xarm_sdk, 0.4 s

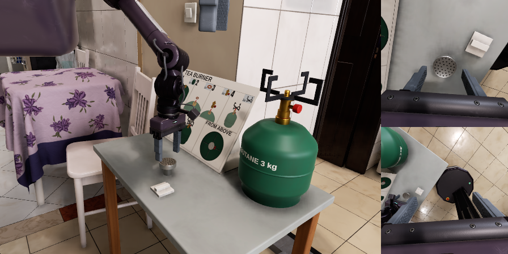R 322 -80 453, 0 0 -100, -56 -83 0, 110. L 355 266 75, -1 0 -100, -85 -53 0, 69. Camera 147 -447 450, 34 87 -36, 94 -35 4
right.set_servo_cartesian([322.2, -79.5, 452.5, 180.0, 0.2, -34.2])
right.set_gripper_position(850)
left.set_servo_cartesian([355.1, 265.7, 74.6, 179.8, 0.3, -57.8])
left.set_gripper_position(537)

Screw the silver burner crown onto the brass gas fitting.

right.set_servo_cartesian([322.5, -79.6, 452.4, 180.0, 0.2, -34.2])
left.set_servo_cartesian([355.1, 265.5, 46.4, 179.7, 0.3, -57.8])
